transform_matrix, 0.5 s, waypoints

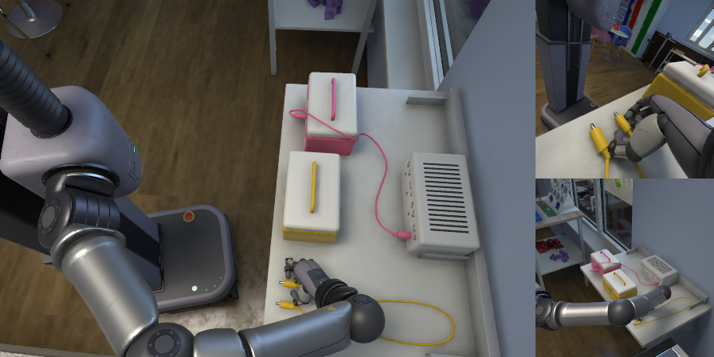R 402 -292 -2, -40 -4 -91, -10 99 0, 12, tips 15 22 90, 14 57 91, 5 37 62, -8 34 55. Base. Camera 368 -396 746, 4 42 -91, 99 -17 -4
matrix: -0.909 -0.100 -0.404 0.402 -0.092 0.995 -0.039 -0.292 0.406 0.002 -0.914 -0.002; gripper: 0.012; thumb: 0.015 0.022 0.090; index: 0.014 0.057 0.091; middle: 0.005 0.037 0.062; ring: -0.008 0.034 0.055
base: 0.000 0.000 0.000

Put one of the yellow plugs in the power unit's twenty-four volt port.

matrix: -0.909 -0.100 -0.404 0.401 -0.093 0.995 -0.039 -0.292 0.406 0.002 -0.914 -0.001; gripper: 0.006; thumb: 0.015 0.026 0.090; index: 0.015 0.052 0.091; middle: 0.005 0.037 0.063; ring: -0.008 0.034 0.056
